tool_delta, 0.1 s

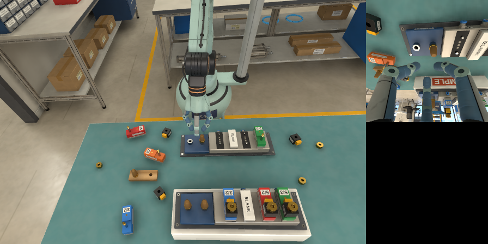R 1 639 506, -4 94 -33, 82 -15 -54, 33, tips 0 -25 147, 21 12 146, -21 12 147. Base. Camera 758, -6 76 65, 100 8 0

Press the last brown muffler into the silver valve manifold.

R449475495500493509501t500499500i501499500m500500501
